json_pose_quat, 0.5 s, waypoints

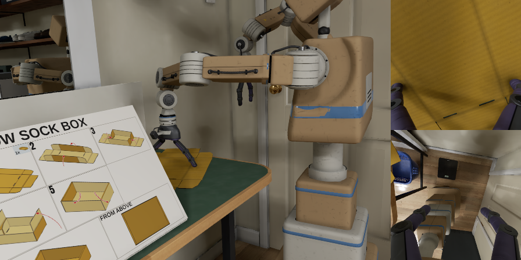R 373 -167 170, -1 0 -100, 0 -100 0, 100, tips 0 -59 146, 0 58 146. L 490 258 -4, 0 2 -100, 100 -6 -1, 126, tips 0 101 126, 0 -102 129. Base. Camera -210 1250 379, 50 -84 -21, -86 -50 -6
{"right": {"position": [0.373, -0.167, 0.170], "rotation": [0.000, -1.000, 0.001, 0.003], "gripper": 0.100, "thumb": [0.000, -0.059, 0.146], "index": [0.000, 0.058, 0.146]}, "left": {"position": [0.490, 0.258, -0.004], "rotation": [0.009, -0.727, -0.687, -0.005], "gripper": 0.126, "thumb": [0.000, 0.101, 0.126], "index": [0.000, -0.102, 0.129]}, "base": [0.000, 0.000, 0.000]}

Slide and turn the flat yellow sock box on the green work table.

{"right": {"position": [0.373, -0.166, 0.170], "rotation": [0.000, -1.000, 0.001, 0.002]}, "left": {"position": [0.425, 0.253, -0.006], "rotation": [-0.052, -0.652, -0.755, 0.047], "index": [0.000, -0.101, 0.130]}}
